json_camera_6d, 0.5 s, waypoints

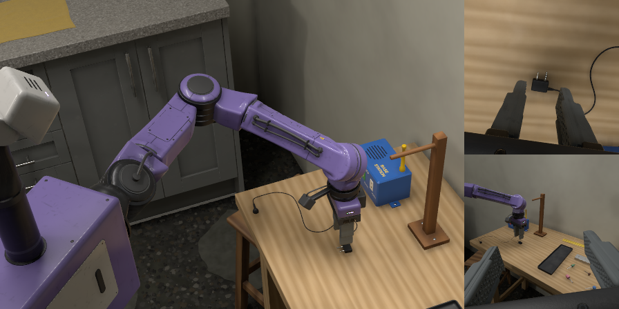R -66 319 1104, 62 -50 60, 75 16 -64, 94. L 247 172 1726, 8 75 65, -18 -63 75, 36. Camera 1339, -8 -75 -65
{"right": {"position": [-0.066, 0.319, 1.104], "rotation": [-0.227, -0.852, -0.471, 0.748, 0.157, -0.645], "gripper": 0.094}, "left": {"position": [0.247, 0.172, 1.726], "rotation": [-0.980, 0.182, -0.085, -0.183, -0.632, 0.753], "gripper": 0.036}}

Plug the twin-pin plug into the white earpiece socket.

{"right": {"position": [-0.066, 0.319, 1.104], "rotation": [-0.227, -0.852, -0.471, 0.748, 0.157, -0.645], "gripper": 0.094}, "left": {"position": [0.247, 0.210, 1.756], "rotation": [-0.980, 0.182, -0.084, -0.182, -0.632, 0.753], "gripper": 0.036}}
